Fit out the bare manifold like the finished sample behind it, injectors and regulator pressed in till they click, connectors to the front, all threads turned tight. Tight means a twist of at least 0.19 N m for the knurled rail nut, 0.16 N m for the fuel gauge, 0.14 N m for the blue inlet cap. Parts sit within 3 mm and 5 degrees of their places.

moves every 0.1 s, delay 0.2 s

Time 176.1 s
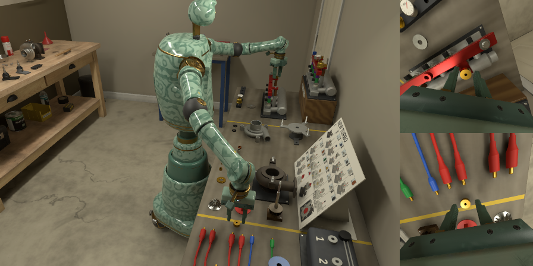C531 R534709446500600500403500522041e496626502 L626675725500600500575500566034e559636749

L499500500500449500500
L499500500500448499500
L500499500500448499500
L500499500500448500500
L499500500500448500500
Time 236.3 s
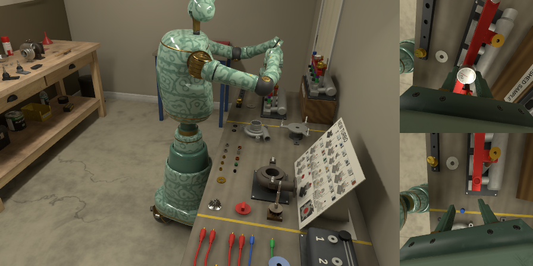C531 R597669660499597526600500505053e574633580 L613671707500600500599500489039e560643749

L501500500500500500500
hold
L499499500500496500500
L499499500500477500500
L499500500500456500500
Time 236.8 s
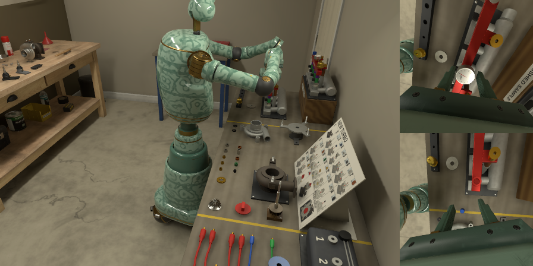C531 R597669660499597526600500505053e574633580 L613671707500600500600500490049e560643749

L499500501500446499500
L499500501500445499500e500489508
L499499500500445500500
L500500500500445500500
L500500500500445500500
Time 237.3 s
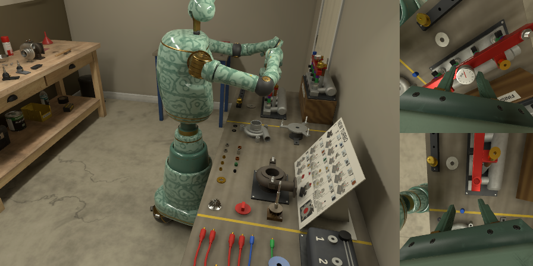C531 R597669660499597526600500505053e574633580 L613672707500600500572500569049e561636754

L499500500500445500500
L499499500500445499500
L499499500500444499500
L499499500500444500500
L499499500499445500500
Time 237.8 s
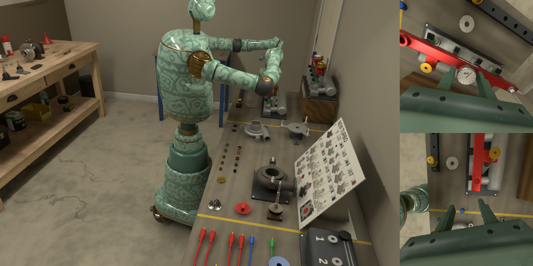C531 R597669660499597526600500505053e574633580 L613672707501600500476500597049e561628757

L500499500499445500500
L500499500500445500500
L499499500500445500500
L499499500500445500500
L499499500500445500500
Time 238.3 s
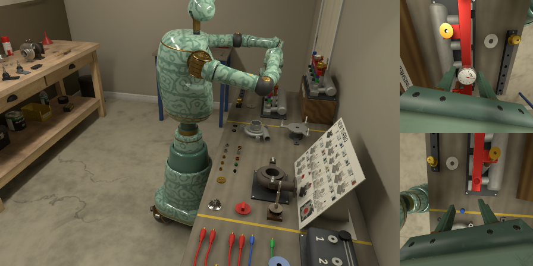C531 R597669660499597526600500505053e574633580 L613672707500600500404500528049e561620758

L500499500500445500500
L500499500500445500500
L499499499500445500500
L499499499500445500500
L499499500500444500500
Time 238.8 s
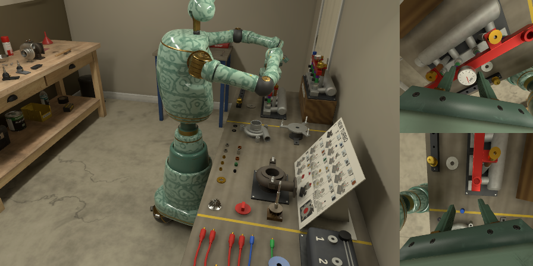C531 R597669660499597526600500505053e574633580 L613672707500600500427500431049e561613758

L499499500500444500500
L500499500500445500500
L500499499500445500500
L499499500500445500500
L499499500500445500500
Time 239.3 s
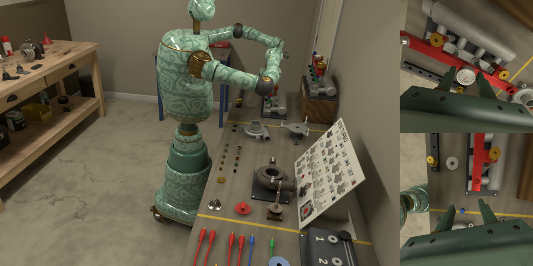C531 R597669660499597526600500505053e574633580 L613671707500600500523501403049e561605756

L499499500500445500500
L499499499500445500500
L500499500500448500500
L500499500500468499500
L499499500500489499500
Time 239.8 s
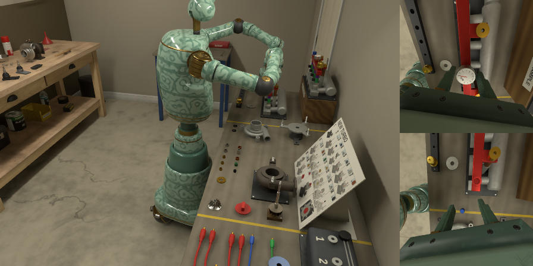C531 R597669660499597526600500505053e574633580 L613671707499600500596501471049e561598753

hold
L500499500500501500460
L500499499500501500460
L499500499500500500460
L500500500500500500490
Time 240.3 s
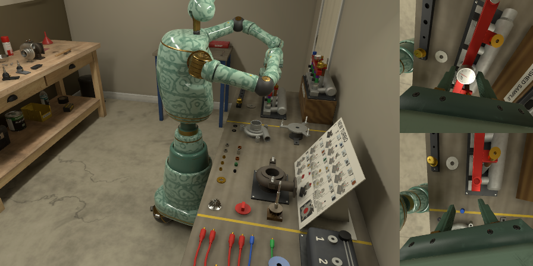C531 R597669660499597526600500505053e574633580 L613671707500600500599500489039e560597753

L500500500500500500490
L500500500500500500490
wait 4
L500500500500523500500
L500500500500547500500
L501500500499555500500
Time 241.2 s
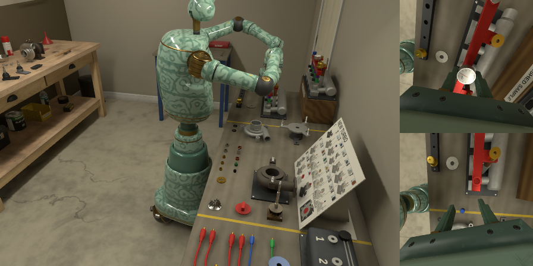C531 R597669660499597526600500505053e574633580 L613671707500600500597500476039e560598754

L501500500499555500500
L501500500500556500500
L501500500500556500500
L501501500499556500500
L501501500500556500500
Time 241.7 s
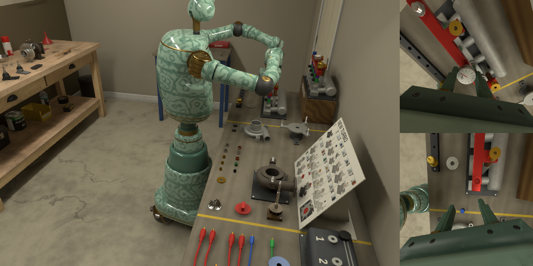C531 R597669660499597526600500505053e574633580 L613671707500600500529500404039e561606757

L501501500500556500500
L501501500500556500500
L501501499500556500500
L501501499500556500500
L501501499500556500500
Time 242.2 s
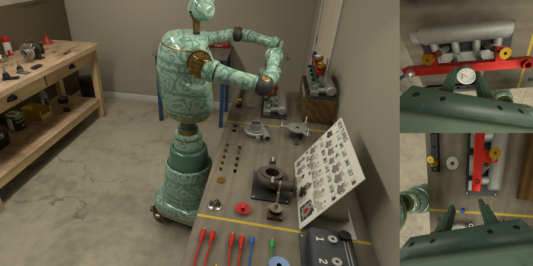C531 R597669660499597526600500505053e574633580 L613671707500600500431500427039e561614758

L501501499500556500500
L501501499500556500500
L501501499500556500500
L501501499500556500500
L500502499500556500500
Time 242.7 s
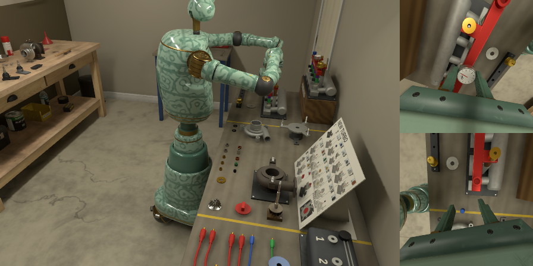C531 R597669660499597526600500505053e574633580 L613671707500600500403500523039e561622758

L500502500500556500500
L500502500500556500500
L500502500501556500500
L500502500501556500500
L500502500501556500500
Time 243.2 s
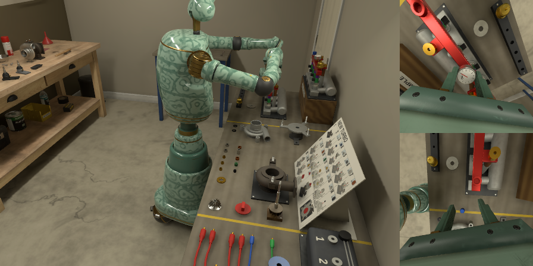C531 R597669660499597526600500505053e574633580 L613671707500600500471501596039e561629757

L500502500501556500500
L500502501501556500500
L500502501501556500500e499518492
L500502501501556500500
L500502501501556500500
